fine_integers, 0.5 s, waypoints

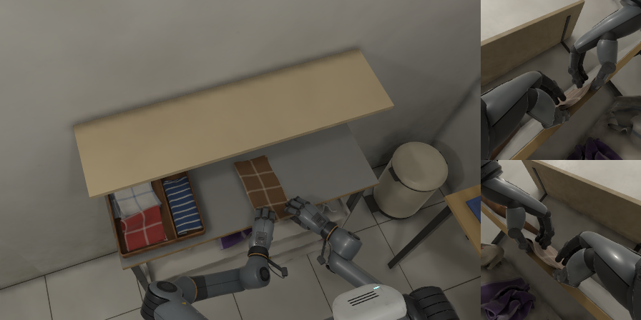R 525 -113 13, 62 33 -71, 63 32 70, 17, tips 17 31 123, 25 63 124, 6 66 124, -14 63 121. L 531 -32 11, 63 -32 -70, -62 33 -71, 21, tips 18 -29 123, 25 -66 124, 6 -68 124, -14 -64 121. Base. Camera 18 291 1501, 44 -19 -88, -34 -94 3
52464,-11316,1254,13475,22153,9176,1660,1717,3147,12283,2497,6302,12426,560,6612,12445,-1405,6335,12072,53062,-3245,1076,-13236,22050,-9151,2142,1786,-2924,12276,2526,-6607,12412,560,-6823,12388,-1411,-6404,12081,0,0,0

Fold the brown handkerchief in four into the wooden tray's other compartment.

52289,-11439,1425,13559,22287,8988,1280,1713,3185,12342,2497,5957,12402,560,6396,12421,-1381,5873,12076,52735,-3137,1286,-13355,22266,-8871,1287,1775,-3486,12176,2510,-6187,12365,560,-6447,12388,-1408,-6178,12081,-5,1,1
